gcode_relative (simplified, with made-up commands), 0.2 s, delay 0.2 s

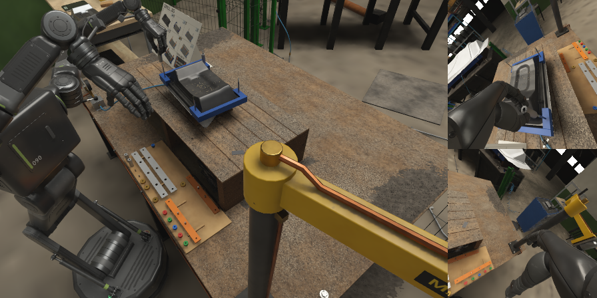R 429 71 639, 0 0 -100, 100 0 0, 96, tips 15 -12 123, 21 106 124, 4 106 125, -13 107 122, -28 104 102. L 152 661 457, 1 1 -100, -98 20 0, 8, tips 16 -35 124, 24 -60 126, 7 -57 125, -10 -43 56, -22 -42 51. Base. Camera 885 -399 1090, -27 63 -73, 94 33 -5

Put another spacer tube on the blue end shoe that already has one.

T2 G91 G1 X0.3 Y0.0 Z-5.0 A0.1 B-0.8 C0.0 S0.0
